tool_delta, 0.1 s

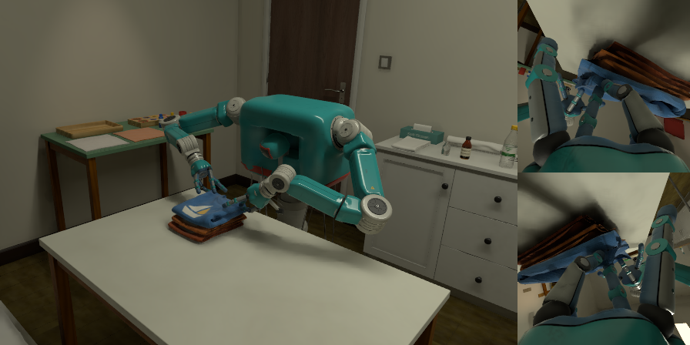R -155 577 1426, 50 65 -57, 67 -71 -21, 0, tips 0 -7 126, 83 0 119, 0 6 128, -75 0 122. L -35 581 1303, -58 67 46, 25 69 -68, 0, tips 0 5 125, 76 0 122, 0 -7 128, -76 0 122. Base. Camera 655, 1 33 94, 100 -3 0

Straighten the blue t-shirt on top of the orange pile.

R500499501500499499499t500523486i502500498m500467479r500500500 L501501502500499501500t500479486i500500500m500533478r500500500
